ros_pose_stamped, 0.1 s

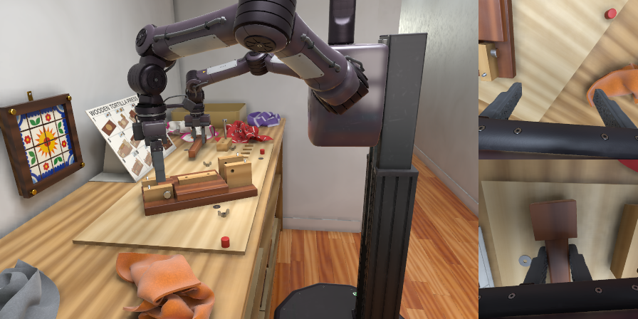R 622 -402 868, 0 -1 -100, -99 -11 0, 27. L 495 334 1009, 0 0 -100, -47 88 0, 100. Base. Camera 166 1038 1279, 18 -93 -32, -98 -17 -4
right_pose: {position: {x: 0.6221, y: -0.4021, z: 0.8677}, orientation: {x: 0.745, y: -0.667, z: 0.003, w: 0.001}}
right_gripper: {position: 0.0274}
left_pose: {position: {x: 0.4954, y: 0.3339, z: 1.0087}, orientation: {x: -0.240, y: 0.971, z: 0.000, w: 0.001}}
left_gripper: {position: 0.1002}
base: {forward: 0.0000, left: 0.0000, turn_left: 0.000}

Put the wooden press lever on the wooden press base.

right_pose: {position: {x: 0.6174, y: -0.3913, z: 0.9078}, orientation: {x: 0.737, y: -0.676, z: 0.002, w: 0.001}}
right_gripper: {position: 0.0006}
left_pose: {position: {x: 0.4947, y: 0.3343, z: 1.0089}, orientation: {x: -0.240, y: 0.971, z: 0.000, w: 0.002}}
base: {forward: 0.0000, left: -0.0002, turn_left: 0.000}
